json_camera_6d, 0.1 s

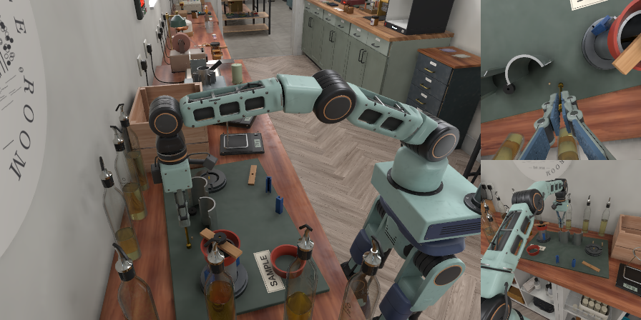R -140 144 825, 3 83 56, 26 53 -81, 5. Base. Camera 691, -3 -83 -56
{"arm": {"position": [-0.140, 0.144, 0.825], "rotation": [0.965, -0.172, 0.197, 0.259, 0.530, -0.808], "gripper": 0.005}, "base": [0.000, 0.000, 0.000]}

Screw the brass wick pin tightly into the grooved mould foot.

{"arm": {"position": [-0.140, 0.135, 0.821], "rotation": [0.965, -0.171, 0.197, 0.259, 0.530, -0.808], "gripper": 0.000}, "base": [0.000, 0.000, 0.000]}
